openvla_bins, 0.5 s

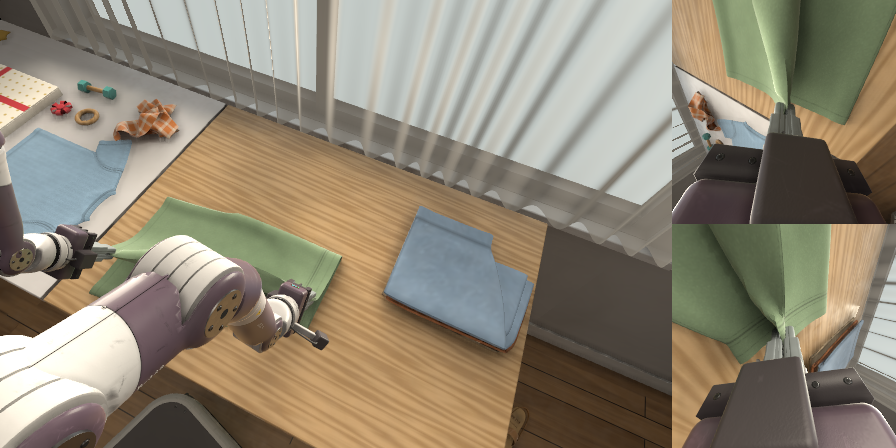R -62 158 854, 29 -4 96, 34 -93 -14, 6. L -496 60 848, 15 7 99, -39 92 0, 3. Base. Camera 847, 5 -55 -83

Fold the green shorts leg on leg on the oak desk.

125 138 132 141 136 123 18 121 153 143 145 134 125 0 128 128 128
